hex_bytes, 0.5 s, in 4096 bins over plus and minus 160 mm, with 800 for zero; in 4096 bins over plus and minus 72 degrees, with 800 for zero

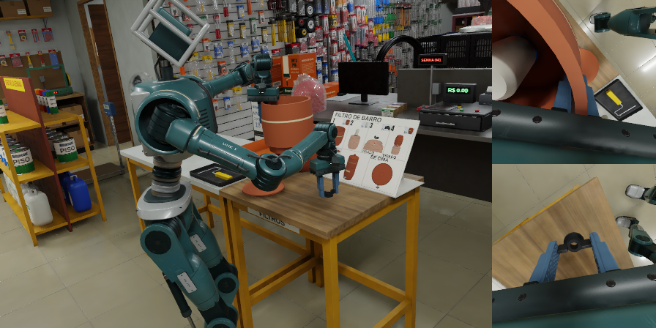R 225 537 1255, 1 100 0, -93 1 -37, 45. L 34 312 1462, -6 100 1, -95 -6 30, 8. Base. Camera 643, -3 31 95, 99 11 0

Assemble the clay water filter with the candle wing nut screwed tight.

79981981E82479E774AE48007FC7B3800800800FFC800800800
